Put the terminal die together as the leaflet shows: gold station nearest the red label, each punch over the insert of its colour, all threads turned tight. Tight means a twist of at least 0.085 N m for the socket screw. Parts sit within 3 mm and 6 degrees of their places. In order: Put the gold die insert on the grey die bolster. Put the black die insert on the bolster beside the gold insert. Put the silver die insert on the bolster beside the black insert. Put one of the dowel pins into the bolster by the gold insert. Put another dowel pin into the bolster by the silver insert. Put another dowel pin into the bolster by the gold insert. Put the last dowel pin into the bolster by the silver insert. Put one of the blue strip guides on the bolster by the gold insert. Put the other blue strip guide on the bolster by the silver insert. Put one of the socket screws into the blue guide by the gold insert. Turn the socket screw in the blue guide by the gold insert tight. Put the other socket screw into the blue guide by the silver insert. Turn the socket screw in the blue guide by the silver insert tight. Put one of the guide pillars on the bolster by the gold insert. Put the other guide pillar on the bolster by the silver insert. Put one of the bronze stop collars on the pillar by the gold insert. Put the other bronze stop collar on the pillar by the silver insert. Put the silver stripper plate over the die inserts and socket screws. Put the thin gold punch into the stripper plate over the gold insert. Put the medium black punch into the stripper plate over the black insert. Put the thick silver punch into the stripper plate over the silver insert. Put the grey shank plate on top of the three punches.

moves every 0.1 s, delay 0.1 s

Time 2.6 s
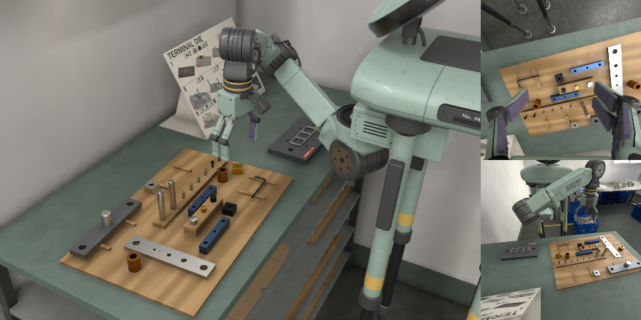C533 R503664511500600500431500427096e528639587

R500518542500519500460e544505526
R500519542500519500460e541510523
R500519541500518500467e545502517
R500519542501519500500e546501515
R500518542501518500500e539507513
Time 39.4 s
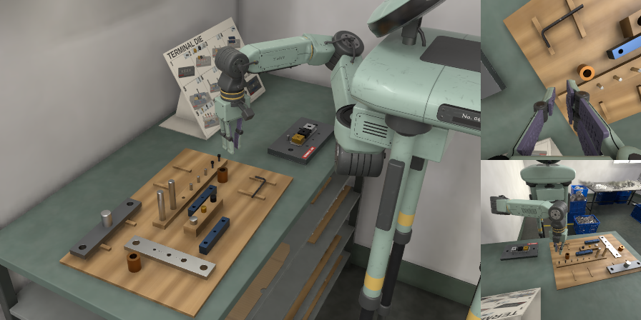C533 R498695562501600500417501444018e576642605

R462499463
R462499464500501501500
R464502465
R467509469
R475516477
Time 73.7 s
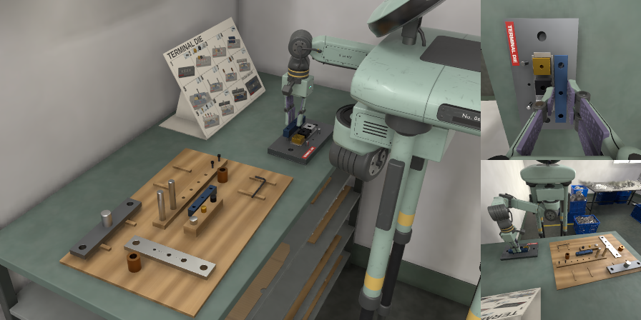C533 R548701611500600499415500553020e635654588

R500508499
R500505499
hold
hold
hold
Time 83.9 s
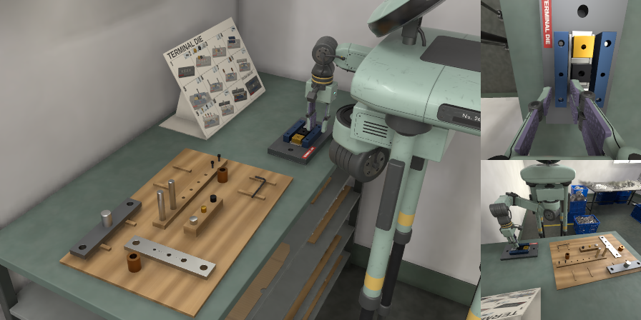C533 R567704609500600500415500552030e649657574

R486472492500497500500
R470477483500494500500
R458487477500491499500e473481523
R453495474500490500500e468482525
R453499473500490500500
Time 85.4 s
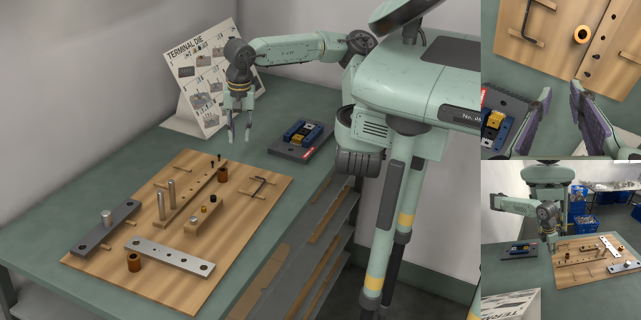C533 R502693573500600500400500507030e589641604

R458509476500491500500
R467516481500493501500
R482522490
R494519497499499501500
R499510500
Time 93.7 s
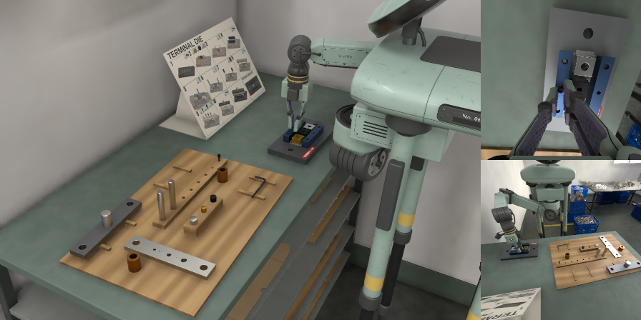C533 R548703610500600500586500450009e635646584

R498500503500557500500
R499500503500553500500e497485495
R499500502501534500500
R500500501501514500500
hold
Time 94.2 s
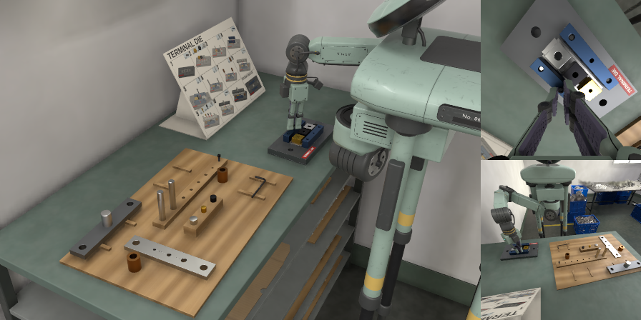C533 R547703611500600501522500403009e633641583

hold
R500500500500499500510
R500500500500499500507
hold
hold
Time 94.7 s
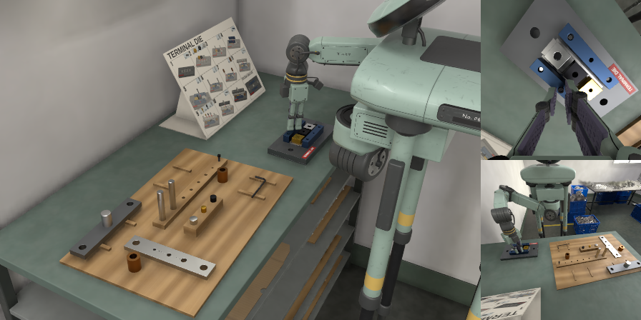C533 R547703611500600500522501402016e634641583

R500500500500496500500
R500498499500476500500
R501496498500454500500
R502497497500442500500
R502499498500440500500e503527509
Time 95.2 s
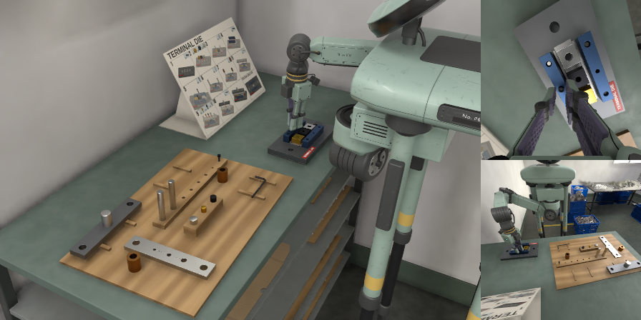C533 R548702610499600500562501422016e634645584

R502500499500441500500
R503501499500441500500
R503500499500441499500e501510503
R503500500500439499500e501504501
R503500501500440500500e501497498
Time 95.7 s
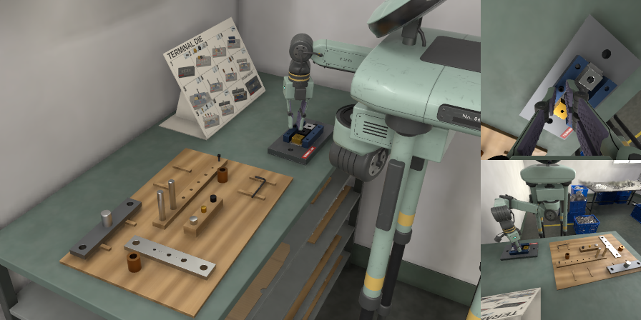C533 R549702610500600500598500519016e636656588

R503501502500441500500e502502499
R502500502500440500500e501499499
R501500502500440500500e500500500
R501500503500439500500e499495499
R501500503500439500500e498500501
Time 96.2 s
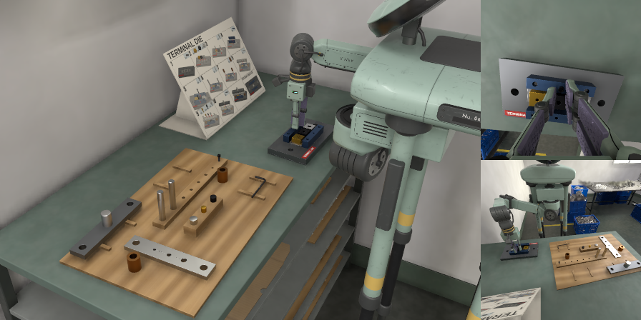C533 R550702611500600499529500596016e636656587

R500500503500441500500e499497500
R499500503500440500500e497500502
R499500503500441500500e497500502
R498500502500440500500e498501502
R497500502500440500500e497502503
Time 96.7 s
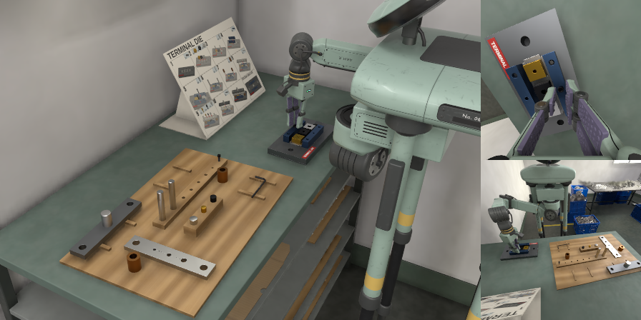C533 R550702612501600500429501570016e635656588

R497500501500440500500e498498501
R497500501500440500500
R497499500500439500500e498497501
R497500499500440500500e499499501
R498500499500444500500
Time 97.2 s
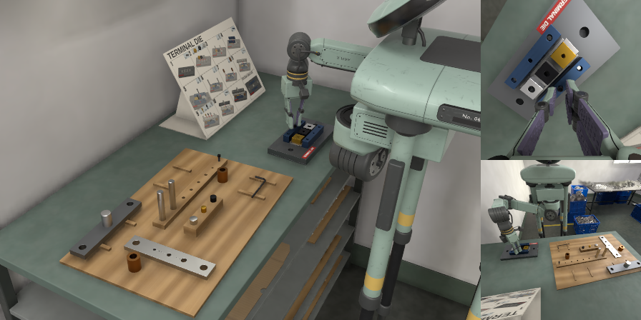C533 R548702613501600500405501468016e634656589

R498500499500465500500
R499501500500486500500
R500500499
hold
R500500500
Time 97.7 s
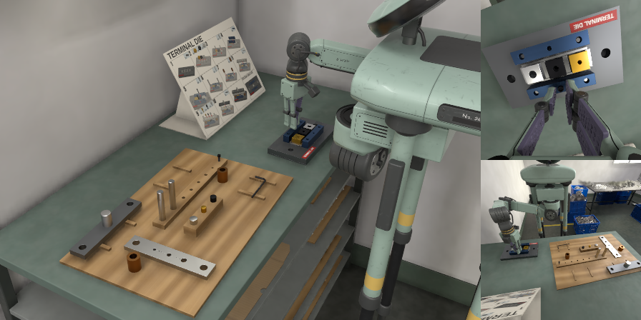C533 R548702612500600501427501432016e633659590

hold
hold
hold
hold
R500501500500500500484
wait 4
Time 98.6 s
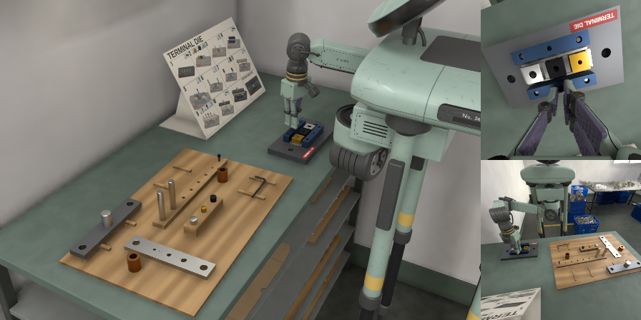C533 R548703612500600501427501432008e633659590

hold
R500500501500513500500
R501500501500536500500
R502500501500553500500e503478491
R503500501500559500500
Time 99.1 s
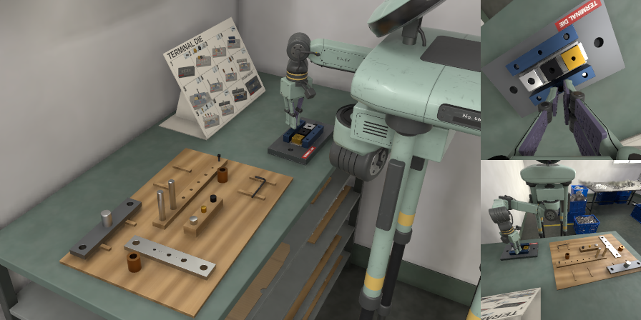C533 R548703613501600500409501460008e634657590

R503500500500561500500
R503500499500561500500
R502500499500561500500e501484492
R502500498500559500500e500493496
R501500498500559500500e502499498
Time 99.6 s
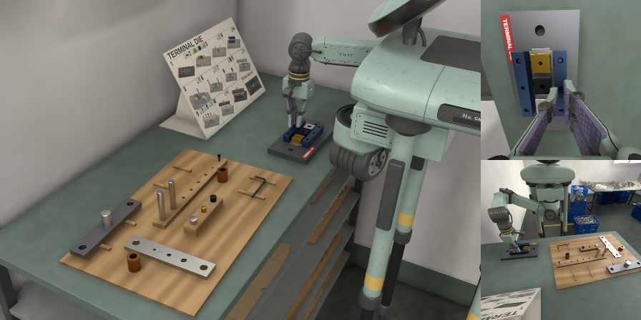C533 R550703613501600500416501554008e635646584

R501500497500560500500e502499498
R500500497500560500500e501500499
R499500497500559500500e501499499
R498500497500559500500e501504501
R498500497500559500500e500499499
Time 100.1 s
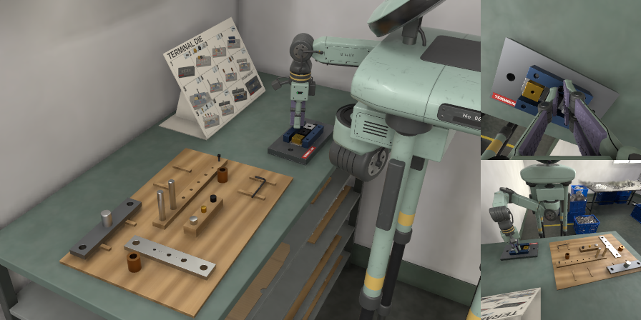C533 R550703611500600499520501598008e636645583

R497500498500559500500e500501501
R497500498500560500500e499498500
R496500499500560500500e500502502
R496500500500560500500e500502502
R496500500501560500500e499503503
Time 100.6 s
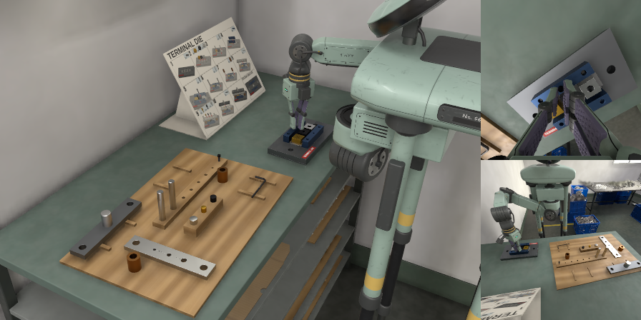C533 R549703610500600499596500528008e635645583

R496500501501559500500e498499501
R496500502500560500500e498498501
R497500502500560501500e498504503
R497500503501560500500e499501502
R498500503501560500500
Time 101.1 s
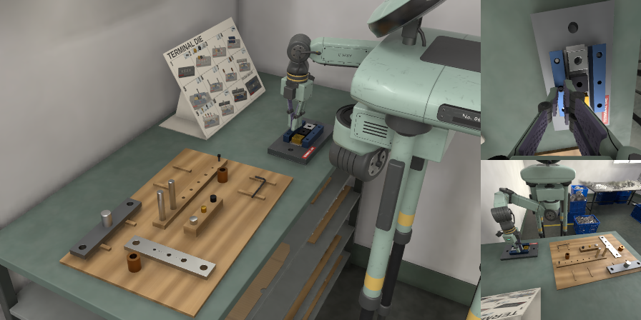C533 R548703610500600500569500428008e634645584

R499500503500547500500
R499500502500524500500
hold
hold
R500500500500499500510
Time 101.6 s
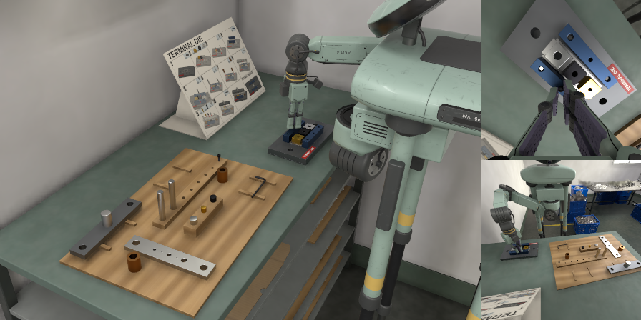C533 R547703611500600500522500403008e633640583

R500500500500499500508
hold
hold
R500500500500496500500
R500500499500476500500
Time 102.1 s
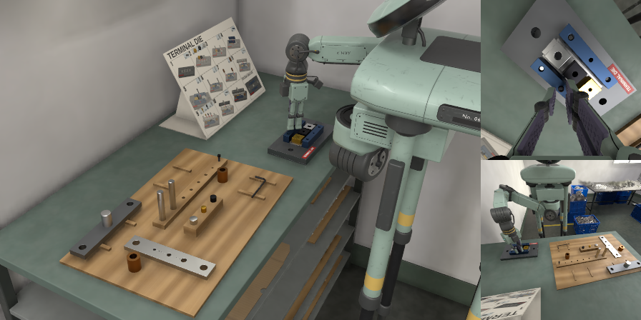C533 R547703611500600500523500403016e633640583

R501500498500454501500
R502500498500443500500
R502500498500441500500e503528510
R502500498500439500500
R503501499500440500500
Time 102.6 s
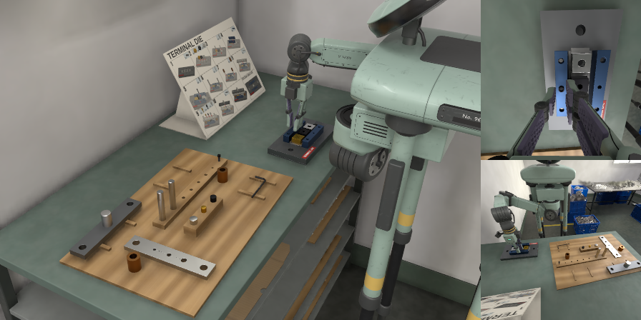C533 R548703610499600500590500455016e635650586

R504500500500440500500e502511502
R503500500500439500500e502505500
R503500501500440500500e501497498
R502501502500440500500e501499499
R502500502500441500500e501496498
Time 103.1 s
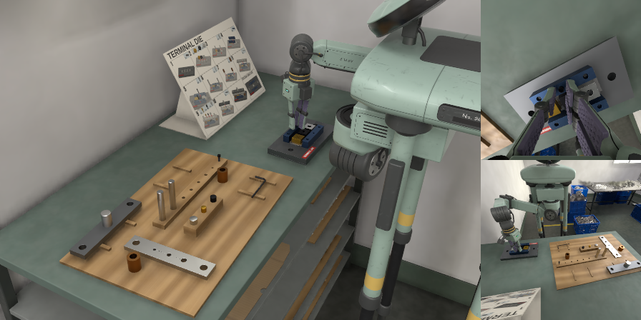C533 R549703610500600499581501559016e636656588

R502500502500440500500e500501500
R501499503500439500500e500502501
R500500504500439500500e499500501
R500500503500440500500e499497500
R499500503500441500500e498498501
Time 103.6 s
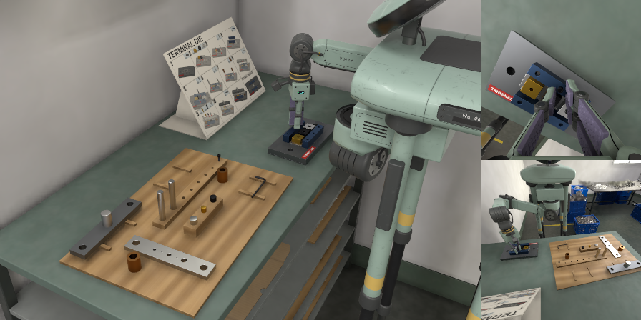C533 R550703612500600499485501599016e636656588

R498500503500439500500e498503503
R498500502500440500500e498498501
R498500501500440500500
R497500501500440500500e498497501
R496500501500440500500e498499502
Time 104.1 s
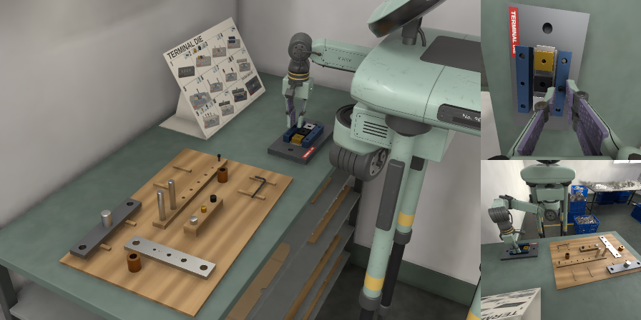C533 R549703613501600500405501532016e635656589

R497500500500441500500e498497501
R497500499500441500500e499500501
R498500499500444500500
R499500499500463500500
hold
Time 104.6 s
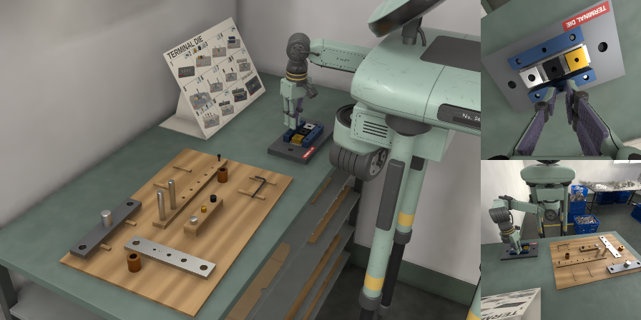C533 R548703613500600501424501435016e634657590

R500500500500498500500
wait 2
R500500500500501500484
hold
R500500500500500500500
hold
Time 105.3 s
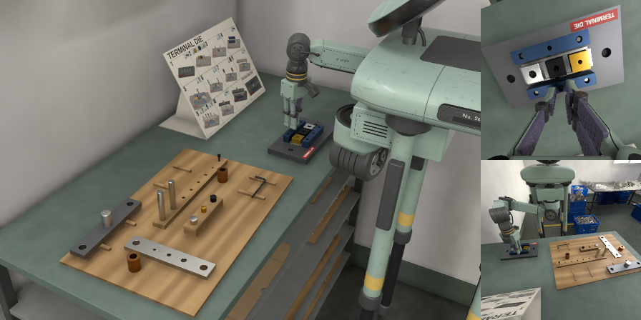C533 R548703612500600501427500432013e633658590

hold
hold
R500500500500504500500
R501500500500524500500
R502500501500546500500e503481492
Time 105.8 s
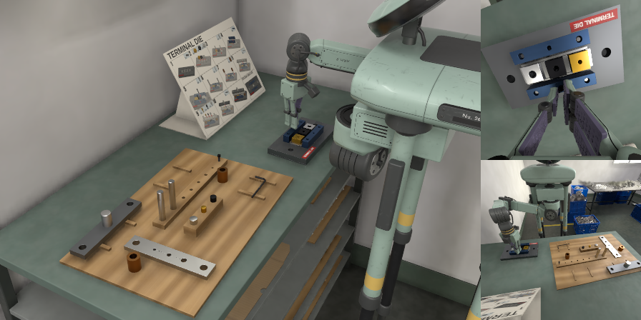C533 R548703613500600501426500433008e633658590

R503501501500557500500
R503501500500559500500
R503501499500559500500
R502501498500560500500
R502501498500561500500e501491495
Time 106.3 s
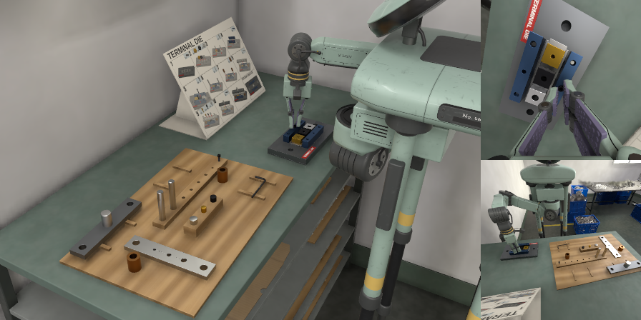C533 R549703613500600500403500523008e635648585

R501501497500560500500e501498498
R501501497500559500500e502502499
R500501497500560500500e502499498
R499501497500559500500e501499499
R498501497500560501500e500503501
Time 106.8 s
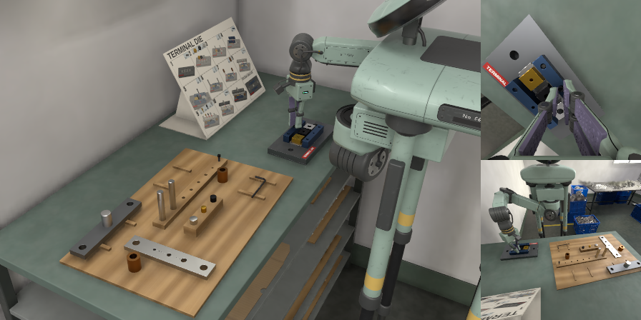C533 R550703612501600500476500597008e636645583

R498501497500560501500e501502500
R497501498500560501500e500502501
R496501498500561500500e499498500
R496501499500561500500e499504503
R496501500500559500500e499502502
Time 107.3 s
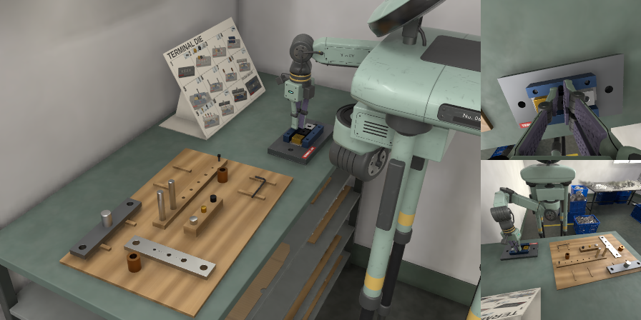C533 R550703610500600499576500565008e636644583

R496501500500559501500e499504503
R496501501501560500500e498498501
R496501502501560500500e498500502
R496501502500560500500e498502503
R497501503500559501500e499502502
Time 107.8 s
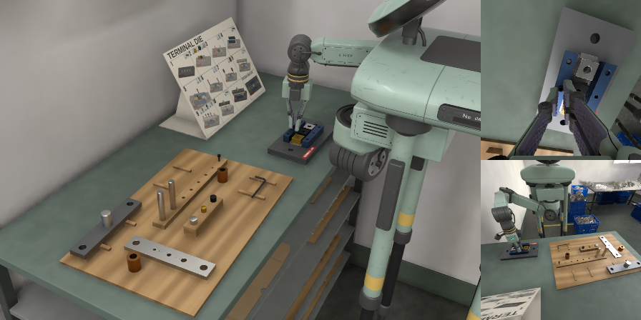C533 R548703610500600500593500463008e635645584

R498501503500560500500e497491498
R498501504500557500500e498498501
R499501503501535500500e500506503
R500501501501515500500
hold
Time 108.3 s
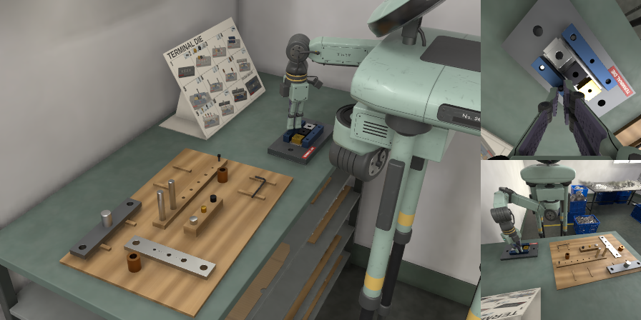C533 R547703611500600500524500403008e634644585

R500501501500500500500
hold
R500501501500499500510
R500501501500499500508
hold
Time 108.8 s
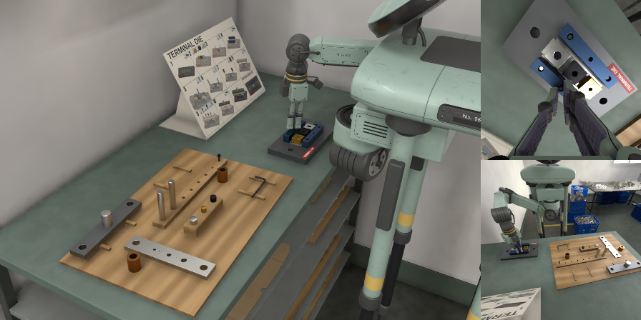C533 R547703611500600501522501402010e634644585

R500500500
R500499499500496500500
R501499499500476500500
R501500498500453500500
R501500498500442500500
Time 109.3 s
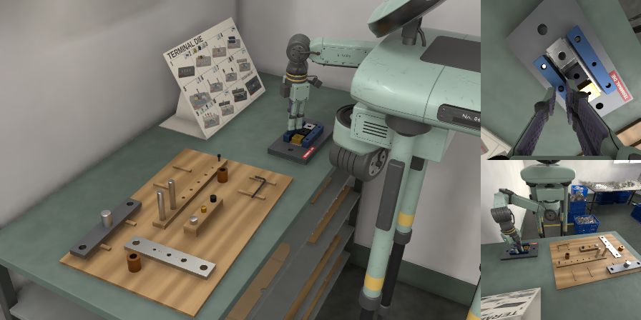C533 R547703611500600500543500410016e634646585

R502500498500440500500e502528509
R503500499500440500500
R503501499500439500500e502508501
R503500499500441500500
R503500500500440500500e502496497
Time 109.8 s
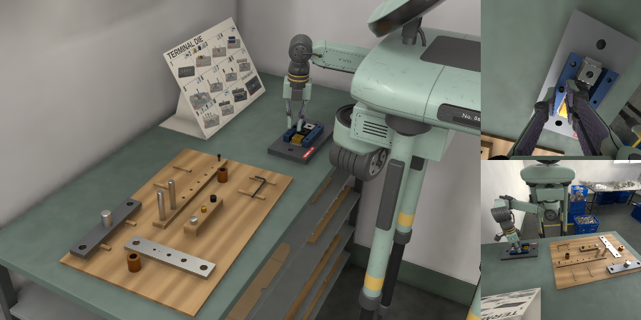C533 R548703610499600500600501497016e635657588

R503500501500441500500e501500499
R503500502500440500500e500495498
R502500502500440500500e501501500
R502500503500439500500e501496498
R501500503500439500500e500500500
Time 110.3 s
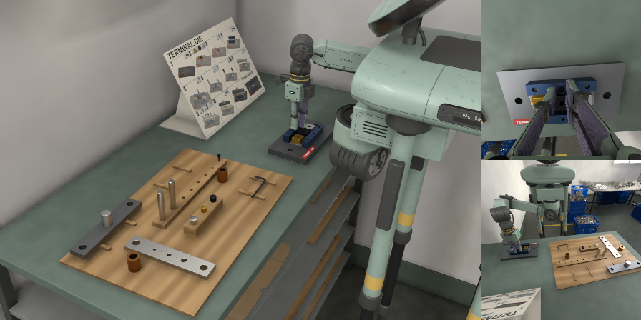C533 R550703611500600499549501587016e636656588

R500500503500441500500e500496499
R499500503500439500500e499502502
R499500503500440500500e499499501
R498500503500440500500e500500501
R498500502500440500500e498501502
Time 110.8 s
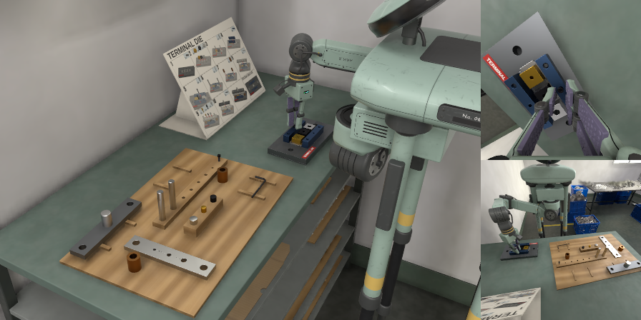C533 R550703612501600499446501584016e635656588

R498500501500439500500e498498501
R497500501500439500500
R497500501500439500500e498497501
R497500500500439500500
R498499499500440500500e498496500
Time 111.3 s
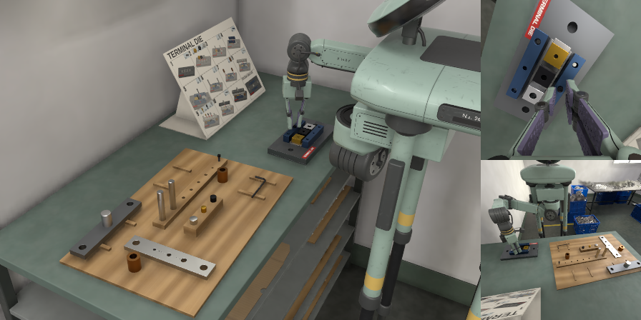C533 R548703613501600500400501490016e634656589

R497500499500444500500e499497500
R498500499500464500500
R499500499500485500500
R500500500
hold
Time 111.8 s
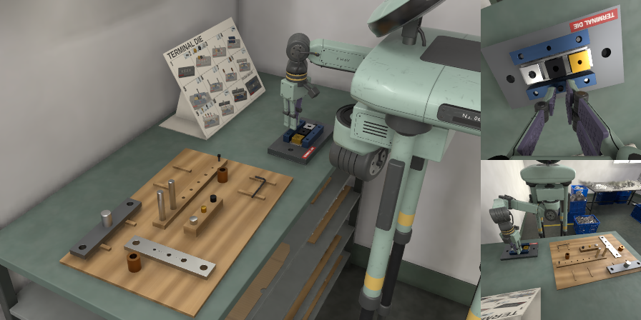C533 R548703612500600501427501432016e634656589

R500500500500501500484
hold
hold
hold
hold
hold
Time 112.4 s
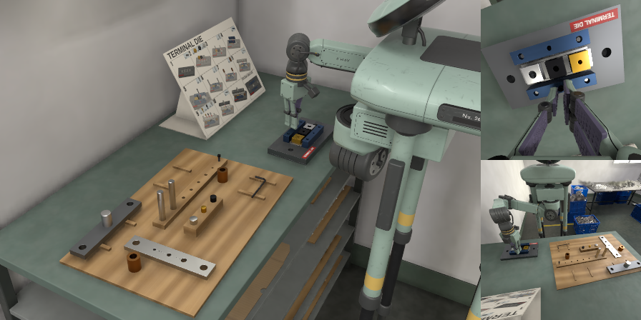C533 R548703612500600501426501432008e634656589

R500500500500504500500
R501500501500524500500
R502501501500546500500
R503501501500558500500e502478490
R503501500500561500500
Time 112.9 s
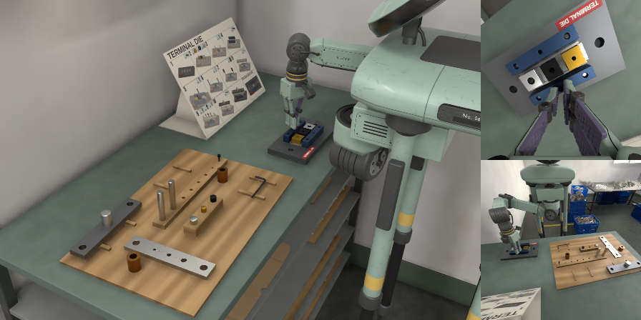C533 R548703613501600501409501460008e634653588

R503501499500560500500
R502501499500560500500e502492495
R502501498500559500500e502497497
R501501498500561500500e502503500
R501501497500561500500e501498498
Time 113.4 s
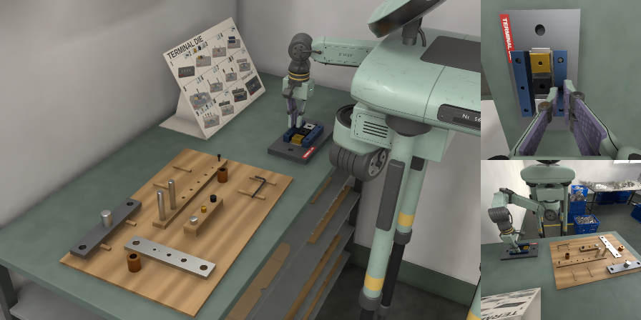C533 R550703613501600500422501563008e635645584

R500501497500560500500e503502499
R499501497500560500500e502503500
R498501497500559500500e501503501
R498501497500560500500e500500500
R497501498500561501500e500499499
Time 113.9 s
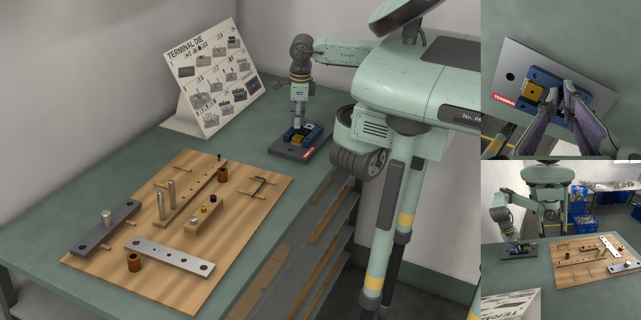C533 R550703611501600499520501598008e636645583

R497501498500559501500e499505502
R496501499500560500500e499500501
R496501499500561500500e498501502
R496501500501560500500e498498501
R496501501501560500500e498502503
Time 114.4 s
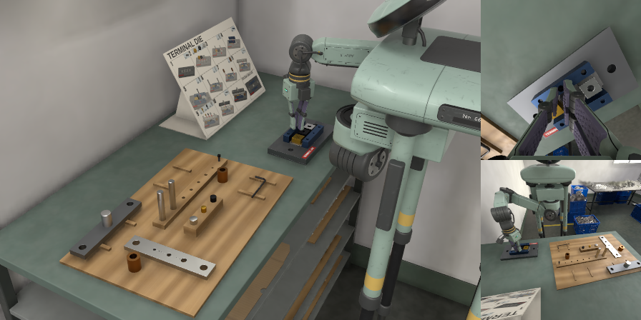C533 R549703610500600499596500527008e636645583

R496501502500559500500e498502503
R496501502500560500500e498504504
R497501503500560500500e498500502
R498501503501559500500e499501502
R498501503501555500500
